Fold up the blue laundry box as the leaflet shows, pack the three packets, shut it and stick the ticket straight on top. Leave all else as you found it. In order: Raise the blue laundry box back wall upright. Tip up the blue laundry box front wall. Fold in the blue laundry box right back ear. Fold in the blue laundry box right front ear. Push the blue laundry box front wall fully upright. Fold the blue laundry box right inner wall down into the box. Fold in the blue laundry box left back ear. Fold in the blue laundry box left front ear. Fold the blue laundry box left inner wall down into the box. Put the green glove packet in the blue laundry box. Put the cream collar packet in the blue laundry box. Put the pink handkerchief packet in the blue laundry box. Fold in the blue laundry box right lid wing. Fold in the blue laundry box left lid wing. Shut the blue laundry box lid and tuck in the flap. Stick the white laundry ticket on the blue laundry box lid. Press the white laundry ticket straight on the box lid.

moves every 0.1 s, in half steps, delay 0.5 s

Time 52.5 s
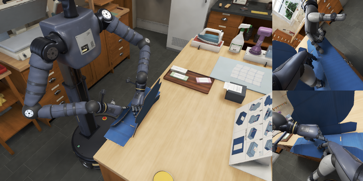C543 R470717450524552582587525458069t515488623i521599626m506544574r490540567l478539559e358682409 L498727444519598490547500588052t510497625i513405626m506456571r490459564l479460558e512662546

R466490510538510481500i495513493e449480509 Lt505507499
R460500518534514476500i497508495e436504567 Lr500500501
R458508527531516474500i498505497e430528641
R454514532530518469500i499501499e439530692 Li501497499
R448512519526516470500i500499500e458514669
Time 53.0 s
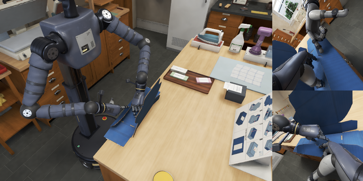C543 R468715451527543586588525460074t515488623i516609622m506544574r490540567l478539559e356681408 L498727444519598490547500588052t510497625i513405626m506456573r490459564l479461558e512662546

R445502476514506477500i501496502e471494578
R444494438505494485500i502494503
R444490422500488488500i502496502
R445488421498488489500i502497501
R446488423496488490500
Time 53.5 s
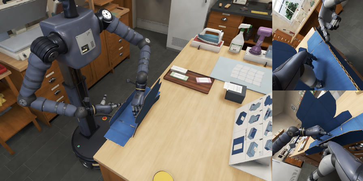C543 R456713458544507589588515455076t515488623i512614620m506544574r490540567l478539559e340682432 L498727444518598490547500588052t510498625i514405626m506456573r490459565l479461558e512662546

R457488421493488493500
R485488413481494500500e497482443
R512490407473502505500e501480438
R526492406468506509500
R528492406464508511500
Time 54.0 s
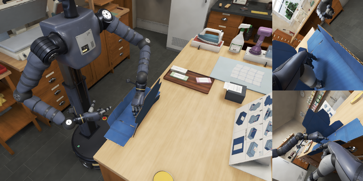C543 R439710442539500592592503461072t515488623i515605624m506544574r490540567l478539559e334679437 L498727444518598490547500588053t510498625i514404626m506456573r490459565l479461558e512662546

R531490407463508509500
R528492421469506508500
R517498456483504506500
hold
R503502501
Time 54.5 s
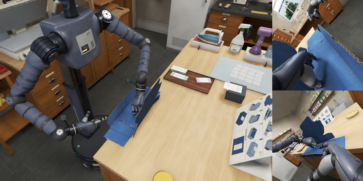C543 R437708418538521590592497462072t515488623i515605623m506544574r490540567l478539559e333674422 L498727444519598490547500588053t510498625i514404626m506456573r490459565l479461558e512662546

hold
hold
hold
R507504500
R508504502500500500500
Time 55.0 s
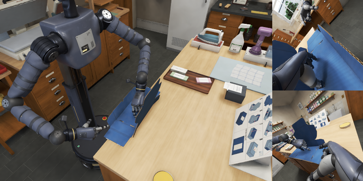C543 R441708405540539583591494459072t515488623i515605623m506544574r490540567l478539559e335670413 L498727444518598490547500588053t510498625i514404626m506456573r490459565l479461558e512662546

hold
hold
hold
hold
hold
hold
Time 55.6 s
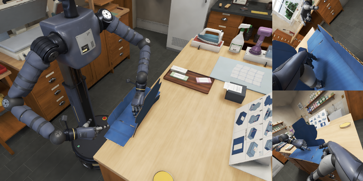C543 R442708405540539583591494459072t515488623i515605623m506544574r490540567l478539559e335671413 L498727444519598490547500588053t510498625i514404626m506456573r490459565l479461558e512662546

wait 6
R510500496497500502500t500501500i500498501
R541498490480504506500t500509501i500484502
R575496484461508510500t500511501i500482502e521480447
R591494480452510514500t500515501i500486501e533470425
R593494479451510512500t500513500i500496500e542462417
R584492483454510510500t500504500i500496500r500500499e549466424
R574494486459508510500t501515500i501482499m500500498r500500498l501501499
R574498489467508507500t500506500i500496500m500499500r500500499l501500500
R584506494477506505500t500501500i500503500m500500501
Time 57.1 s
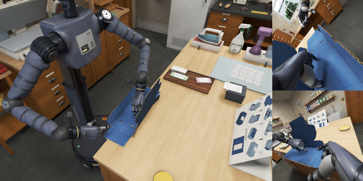C543 R449708404540552575590492458057t515495624i515592626m506544574r490540567l478539559e338669408 L498727444519598490547500588053t510498625i514404626m506456573r490459565l479461558e512662546

R590516500486504504500i499509500r500500501
R593522505
R579528505
R543538501
R512548500
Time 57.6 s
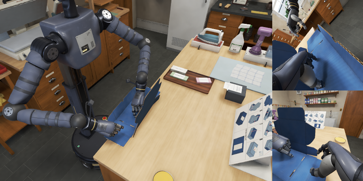C543 R470707399539580546588483456032t516513625i516576625m506544573r490540565l479539559e351667394 L498727444519598490547500588053t510498625i514404626m506456573r490459565l479461558e512662546

R499550498
R490542499
R468520506
R450502515
R448492526
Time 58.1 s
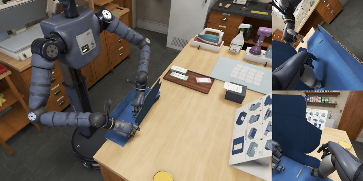C543 R489713399538583541588482456041t515508625i515585625m506544575r490540566l479539559e370679398 L498727444518598490547500588053t510498625i514404626m506456573r490459565l479461558e512662546

R459494540
R472496553
R486496561
R503496564
R520498561
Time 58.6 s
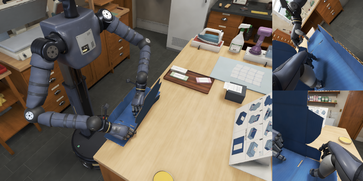C543 R482720401538583540588481455041t515508625i515585625m506544575r490540566l479539559e364678400 L498727444518598490547500588053t510498625i514404626m506456573r490459565l479461558e512662546

R537498555i501499500
R549500544
R558504532i501499500
R558508520
R552508507
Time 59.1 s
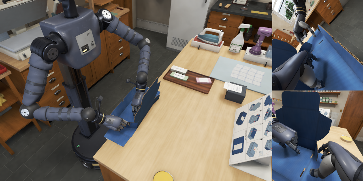C543 R475718415538583540587481455042t515508625i515586625m506544575r490540566l479539559e355682410 L498727444519598490547500588053t510498625i514404626m506456573r490459565l479461558e512662546

R538508500
R521506496i500501500
R503502498
R483498499
R462496493i500502500
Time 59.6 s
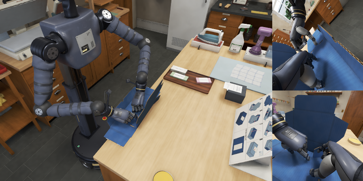C543 R486718426538583540587481455041t515508624i515584625m506544575r490540566l479539559e367690419 L498727444519598490547500588053t510498625i514404626m506456573r490459565l479461558e512662546

R445492480
R438478468
R444450457
R459440457
R482464476i500499500
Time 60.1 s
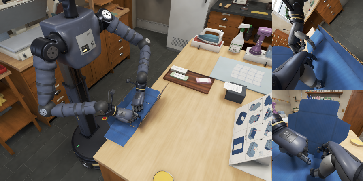C543 R489719427538583540588481455041t515508624i515584625m506544575r490540566l479539559e370690419 L498727444518598490547500588053t510498625i514404626m506456573r490459565l479461558e512662546

hold
R506502498
hold
hold
hold
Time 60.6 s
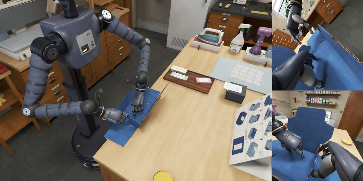C543 R474709418539583540587481455042t515508624i515586625m506544575r490540566l479539559e354682410 L498727444519598490547500588053t510498625i514404626m506456573r490459565l479461558e512662546

R505504497
hold
hold
R475488497494478499500
R447476498489454498500
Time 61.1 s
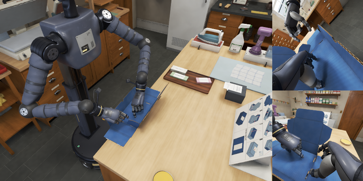C543 R473708418538583540588481455041t515508624i515585625m506544575r490540566l479539559e354681409 L498727444519598490547500588053t510498625i514404626m506456573r490459565l479461558e512662546

R445484495486446497500
R458498489487446494500e493392410
R463504483485446495500e502420440
R465506482485446495500e504456469
R460508490487448494500
R454512498489452493500
R444526512491466496500
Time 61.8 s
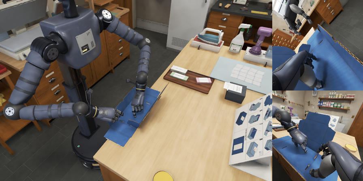C543 R464705418529585543596477481041t515508624i515585625m506544575r490540566l479539559e348663392 L498727444519598490547500588055t510499624i514404625m506456573r490459565l479461558e512662546

R435542529497484499500
R447550531
R475552516
R500550500
R507550496
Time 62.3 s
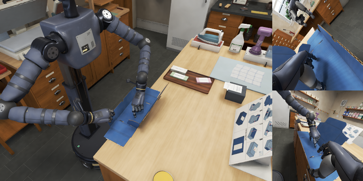C543 R451706415513590541591473530041t515508624i515585625m506544575r490540566l479539559e348652384 L499727445518598490547501588060t511504624i514402625m506456573r490459565l479461558e512662546

R518534487
R538504471
R555484468
R567480479i499501500
R572482497
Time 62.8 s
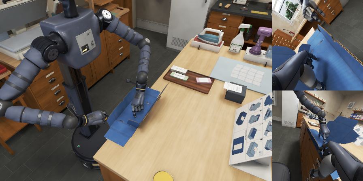C543 R440718420511590541589472537041t515508624i515585625m506544575r490540566l479539559e342653389 L498727445518598489547501588060t511504624i513402625m506456573r490459565l479461558e512662546

R569486516
R556492536i500502500
R541496554i500503500
R523500563
R508508566i500504500
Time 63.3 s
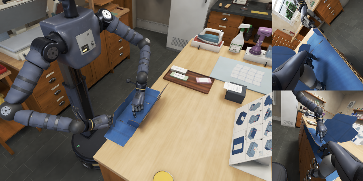C543 R450720416511590541589472537041t515508624i515584625m506544575r490540566l479539559e350661389 L498727445518598489547501588060t511505624i513403625m506456573r490459565l479461558e512662546

R497514559
R488516545500500500500
R488512526
R496508509
R503504498i501499500
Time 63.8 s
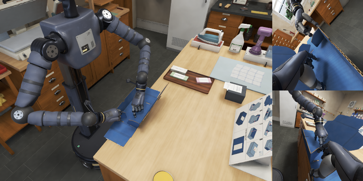C543 R462717427511591541589473537041t515508625i515585625m506544575r490540566l479539559e360668390 L498727445518598489547501588060t511505624i513403625m506456573r490459565l479461558e512662546

R508500490
R512494478
R518488460i500499500
R517482444i500498500
R510474437
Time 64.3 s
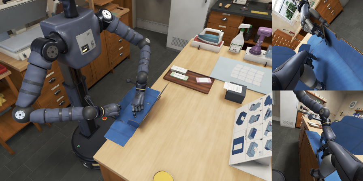C543 R460720437511591541589473537042t515508625i515587625m506544575r490540566l479539559e358670393 L498727445518598489547501588060t511505624i513402625m506456573r490459565l479461558e512662546

R500462436i500499500
R492446439
R493452455e487460473
R498478478
hold
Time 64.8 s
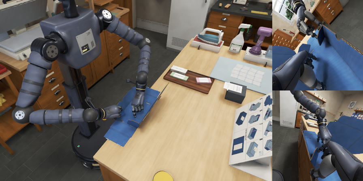C543 R462717430511591541589473537042t515508624i515586625m506544575r490540566l479539559e360668390 L499727445518598489547501588060t511504624i513402625m506456573r490459565l479461558e512662546

hold
hold
R503502498
R504502495501502502500t500502500i500496500 L504528507l500500501
R511502484513514509500t500504500i500495500 L505516508t504501501i502498500
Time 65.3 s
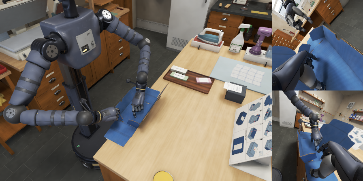C543 R460706417511591541589473537041t515508624i515585625m506544575r490540566l479539559e357660384 L498727445518598489547501588060t511505624i513402625m506456573r490459565l479461558e512662546

R520500468527530516500 L507502507t504505500i502495499m500500501
R522500460534538521500t499500500i500499500 L506486506t504509499i502494499r500501501
R519500462534540521500t500506500i500493500m500500499r500500499 L503472505t502507498i501495499m500500501
R516498466534540521500t500501500i500499500m500499500r500501500 L503464505
R515498464534540521500t500506500i500494500m500500499r500500499 L500462504t500501500
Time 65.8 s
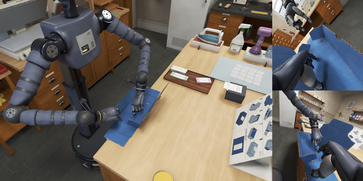C543 R461706417511591541589473536041t515508624i515585625m506544575r490540566l479539559e357660384 L499727445518598489547501588060t511504624i513402625m506456573r490459565l479461558e512662546

R517500463534538521500t500499500i500503500m500500501r500500501 L501464502
R517502463533538522500 L503466501
R516502466533540522500 L504466502
R515500467532538520500 L502468503501498502500
R509500480522524512500m500500499 L488478507505480508500
